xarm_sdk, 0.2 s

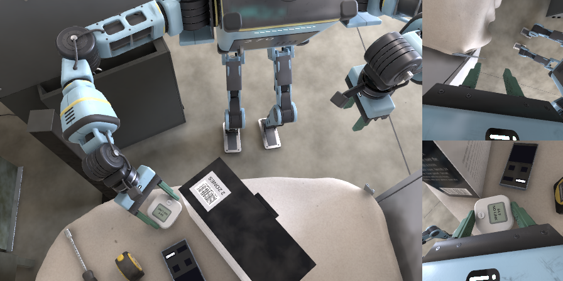R 612 -376 38, 44 54 -71, 77 -64 -1, 77. L 480 97 206, 0 1 -100, -99 -12 0, 50. Camera 828 -241 919, -41 1 -91, 10 99 -4
right.set_servo_cartesian([611.8, -376.4, 37.6, -179.5, -44.5, 50.2])
right.set_gripper_position(597)
left.set_servo_cartesian([480.3, 96.7, 205.5, -179.8, 0.4, -83.3])
left.set_gripper_position(387)

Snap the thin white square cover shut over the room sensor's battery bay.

right.set_servo_cartesian([613.2, -374.0, 24.3, -179.4, -44.7, 50.0])
right.set_gripper_position(521)
left.set_servo_cartesian([480.2, 96.9, 205.4, -179.9, 0.4, -83.3])
